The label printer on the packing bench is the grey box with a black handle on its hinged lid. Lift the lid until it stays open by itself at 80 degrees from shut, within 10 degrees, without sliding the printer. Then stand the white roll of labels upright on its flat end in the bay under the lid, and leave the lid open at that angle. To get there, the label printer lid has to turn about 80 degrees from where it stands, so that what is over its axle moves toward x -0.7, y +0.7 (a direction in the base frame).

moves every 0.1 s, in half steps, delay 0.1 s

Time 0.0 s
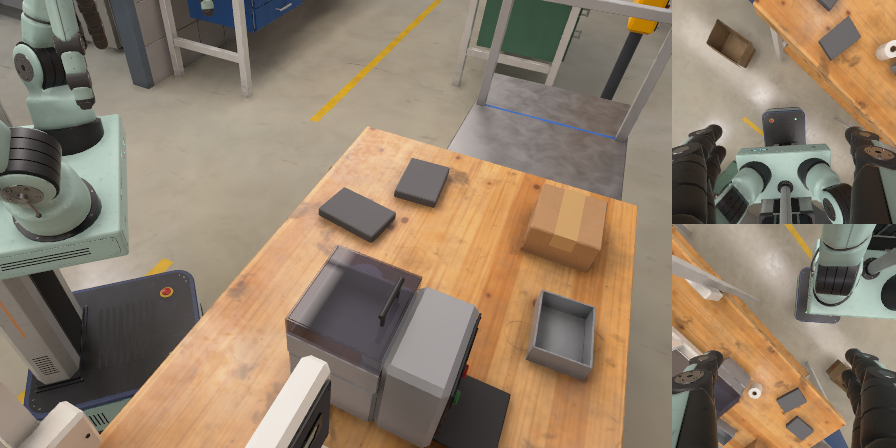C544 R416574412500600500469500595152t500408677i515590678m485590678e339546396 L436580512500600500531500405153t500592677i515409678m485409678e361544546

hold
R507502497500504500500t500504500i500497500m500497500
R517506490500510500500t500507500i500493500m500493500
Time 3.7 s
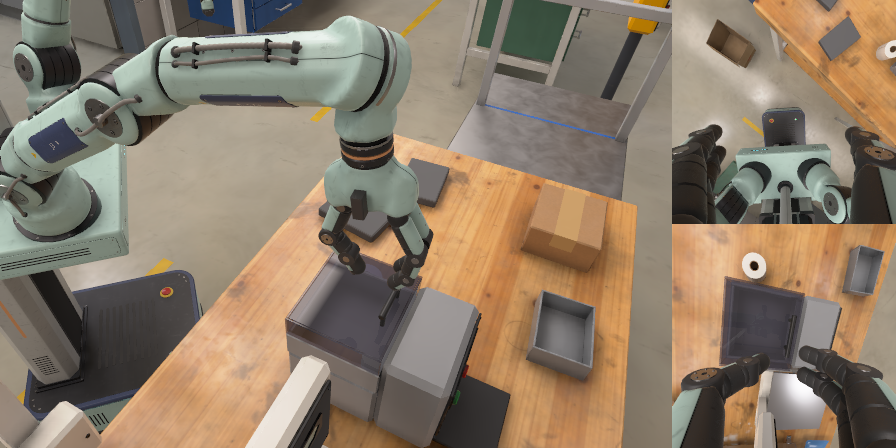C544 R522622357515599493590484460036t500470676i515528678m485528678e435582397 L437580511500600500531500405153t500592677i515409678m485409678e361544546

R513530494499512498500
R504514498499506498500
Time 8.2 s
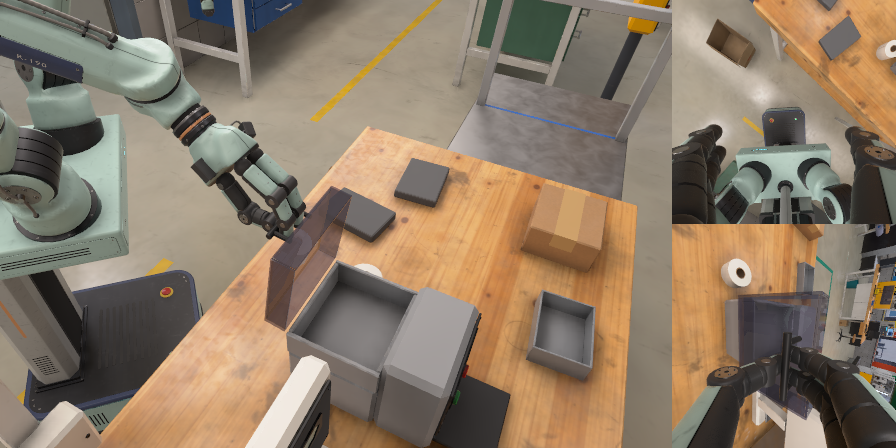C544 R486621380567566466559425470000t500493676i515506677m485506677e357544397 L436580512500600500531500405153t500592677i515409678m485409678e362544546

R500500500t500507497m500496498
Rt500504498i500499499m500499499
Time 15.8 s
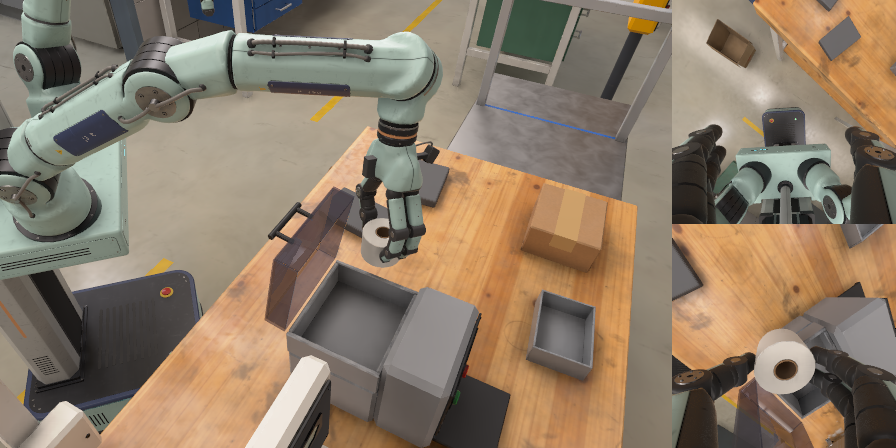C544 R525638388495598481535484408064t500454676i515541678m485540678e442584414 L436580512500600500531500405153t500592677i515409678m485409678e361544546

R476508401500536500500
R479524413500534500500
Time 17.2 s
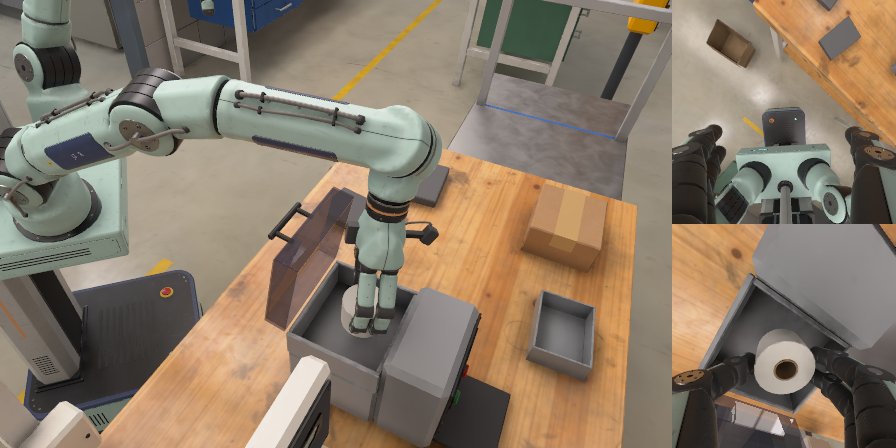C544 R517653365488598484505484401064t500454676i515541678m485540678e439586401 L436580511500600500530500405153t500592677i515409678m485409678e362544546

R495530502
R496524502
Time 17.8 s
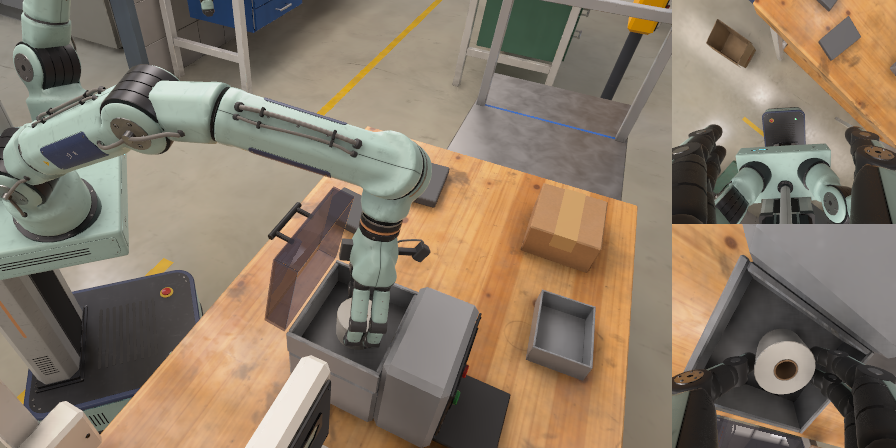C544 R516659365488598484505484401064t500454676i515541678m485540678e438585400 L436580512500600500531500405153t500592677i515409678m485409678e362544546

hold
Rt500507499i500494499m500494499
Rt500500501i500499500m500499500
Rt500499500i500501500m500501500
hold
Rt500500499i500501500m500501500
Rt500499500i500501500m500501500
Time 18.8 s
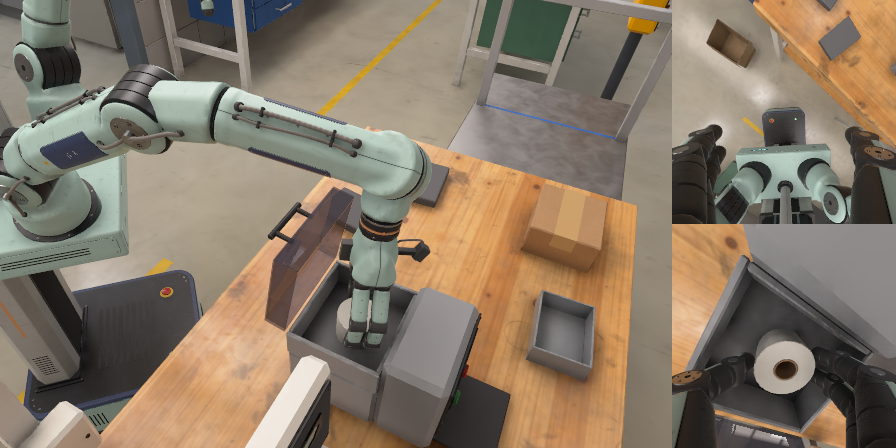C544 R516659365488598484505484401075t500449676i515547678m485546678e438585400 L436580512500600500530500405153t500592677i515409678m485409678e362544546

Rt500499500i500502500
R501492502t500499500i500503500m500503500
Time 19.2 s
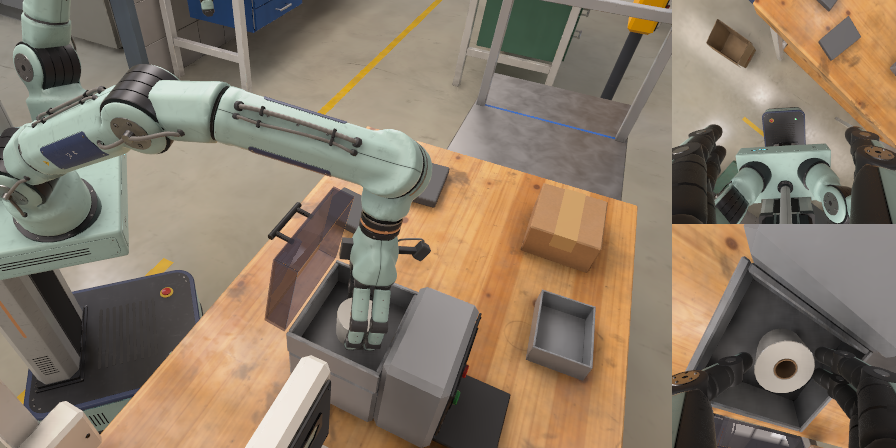C544 R516657366488598484505484401082t500447676i515551678m485551678e439585400 L436580512500600500531500405153t500592677i515409678m485409678e362544546

R508448512498500496500
R516438521498502495500t500499500
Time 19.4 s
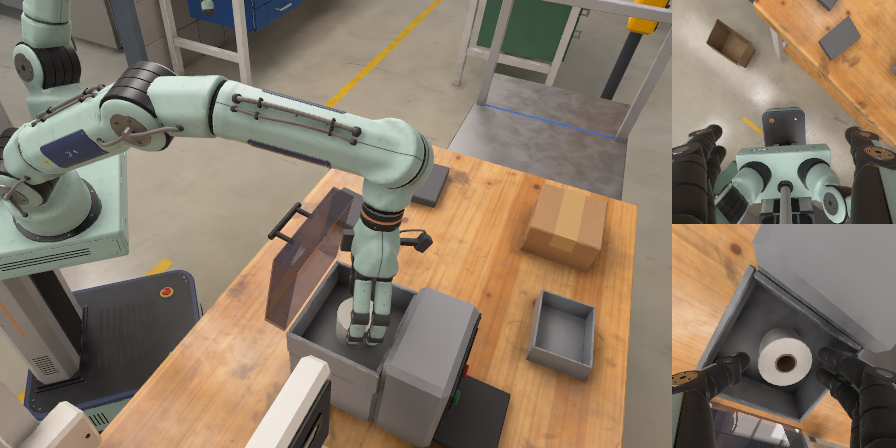C544 R517652367490598484505484401089t500443676i515554678m485554678e438584401 L436580512500600500531500405153t500592677i515409678m485409678e362544546

R526430534496500491500i500501500
R536426545493500484500
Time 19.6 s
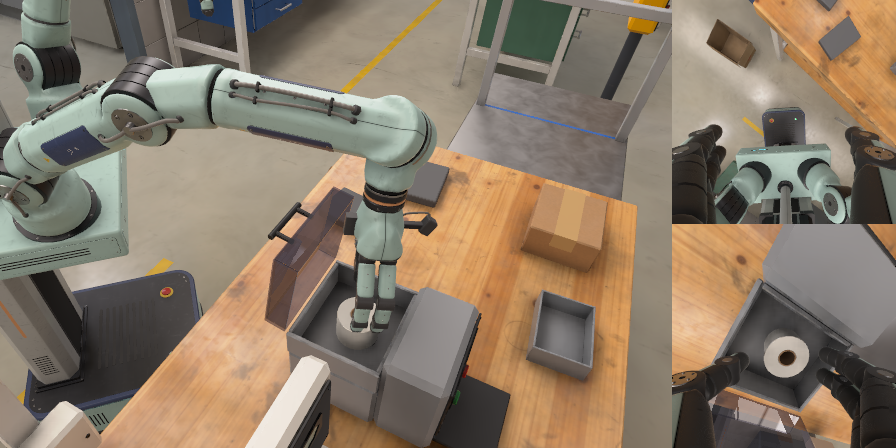C544 R520645370493598483504483402089t500443676i515555678m485555678e439583404 L436580512500600500531500405153t500592677i515409678m485409678e361544546

R540426555490500478500
R539430557489500476500
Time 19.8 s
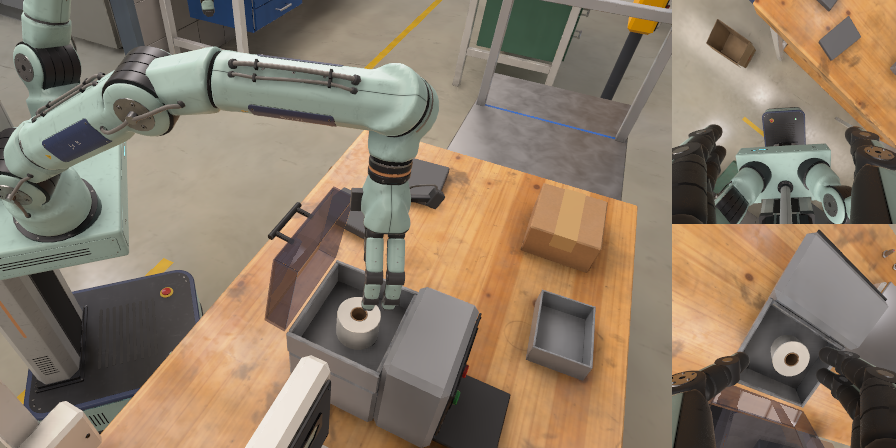C544 R524637375501598479502479402089t500443676i515555678m485555678e437579407 L436580512500600500531500405153t500592677i515409678m485409678e362544546

R536436556491500480500
R529450546493500485500
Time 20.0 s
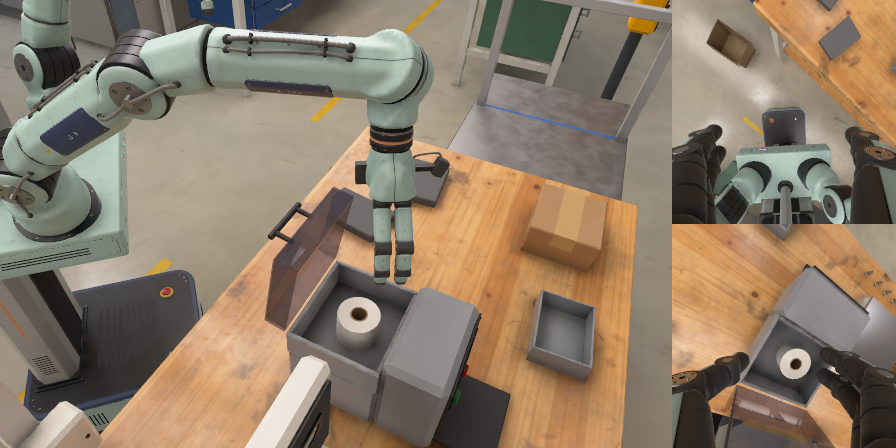C544 R528630381508597476501476403089t500443676i515555678m485555678e436576411 L436580512500600500531500405153t500592677i515409678m485409678e362544546

R521464532496500491500
R513478518
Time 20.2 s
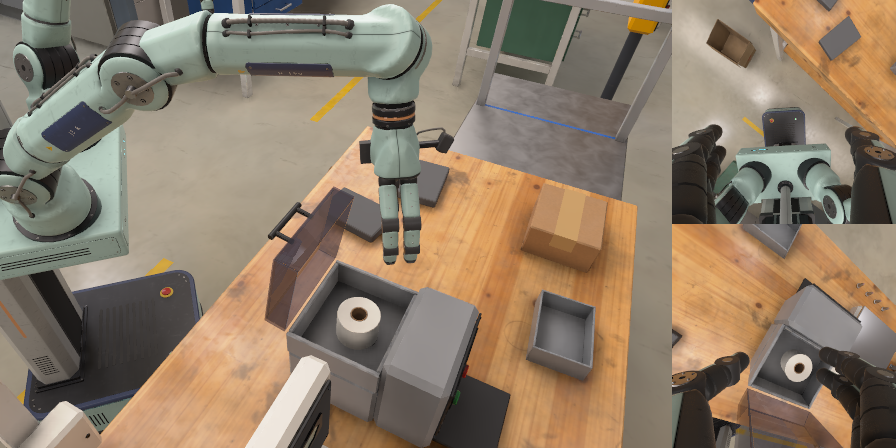C544 R531626385511596474500474403089t500443676i515555678m485555678e436575414 L436580512500600500531500405153t500592677i515409678m485409678e362544546

hold
hold
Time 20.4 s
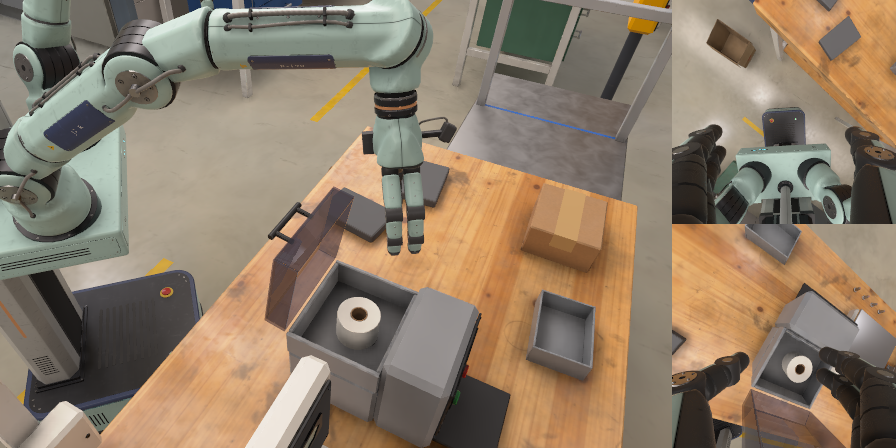C544 R531625386512596474499474404089t500443676i515555678m485555678e437576415 L436580512500600500530500405153t500592677i515409678m485409678e362544546

hold
hold
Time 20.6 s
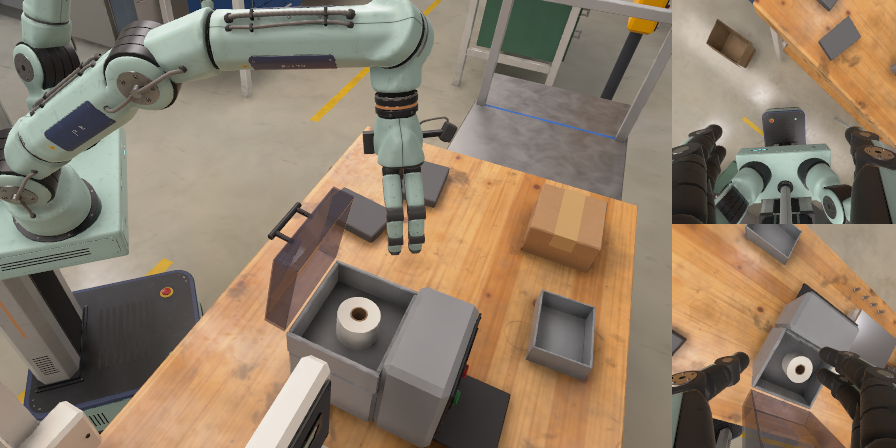C544 R531625386512596474499474404089t500443676i515555678m485555678e437576414 L436580512500600500530500405153t500592677i515409678m485409678e362544546

hold
hold
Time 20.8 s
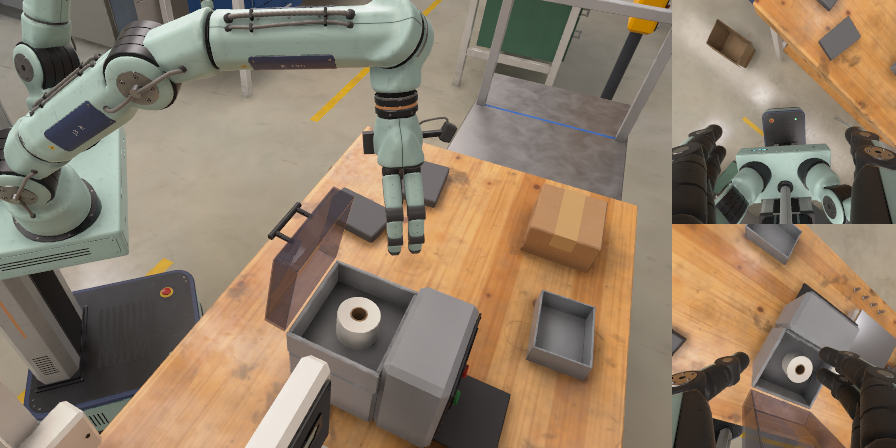C544 R531625386512596474500474403089t500443676i515555678m485555678e437576414 L436580512500600500530500405153t500592677i515409678m485409678e362544546

hold
hold
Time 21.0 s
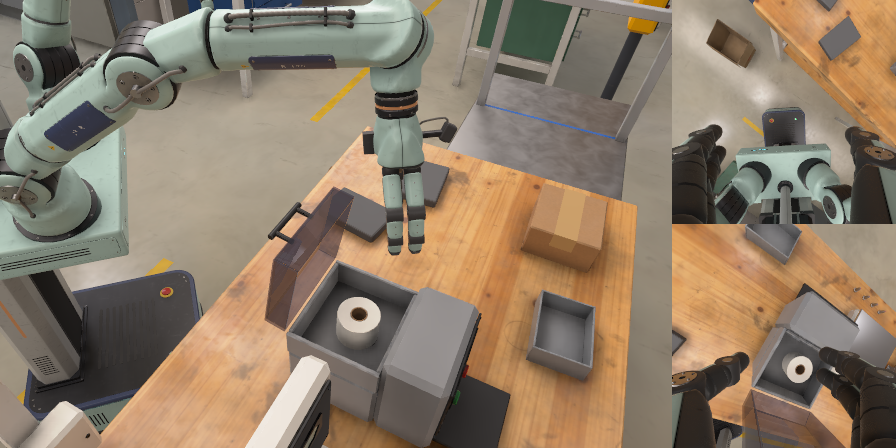C544 R531625386512596474500474403089t500443676i515555678m485555678e437576414 L436580512500600500530500405153t500592677i515409678m485409678e362544546

hold
hold
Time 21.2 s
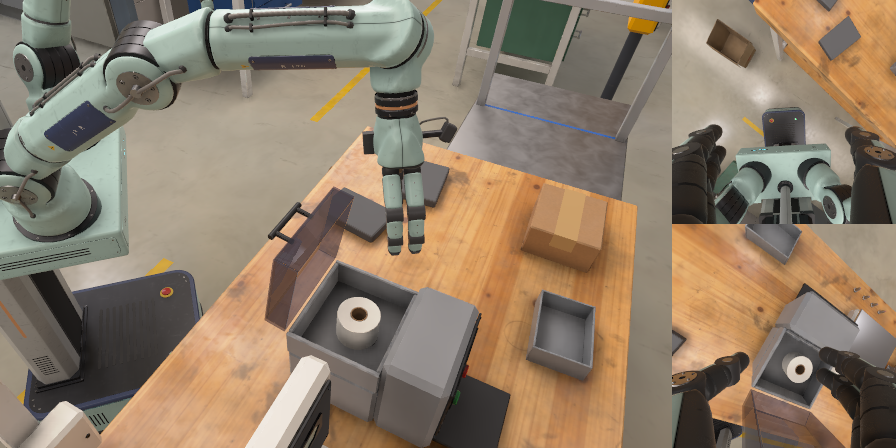C544 R531625386512596474500474403089t500443676i515555678m485555678e437576414 L436580512500600500530500405153t500592677i515409678m485409678e362544546

done
